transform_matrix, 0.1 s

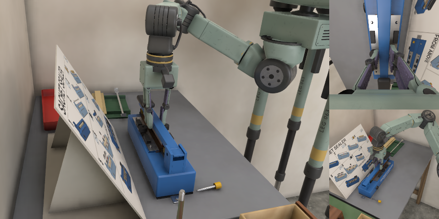R 647 3 869, 0 0 -100, 98 -19 0, 24. Base. Camera 986 619 1201, -47 -79 -40, -87 48 7
matrix: 0.195 0.981 -0.003 0.647 0.981 -0.195 -0.001 0.003 -0.002 -0.003 -1.000 0.869; gripper: 0.024
base: 0.000 0.000 0.000

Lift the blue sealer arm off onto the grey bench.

matrix: 0.196 0.981 -0.003 0.647 0.981 -0.196 -0.001 0.003 -0.002 -0.003 -1.000 0.876; gripper: 0.000
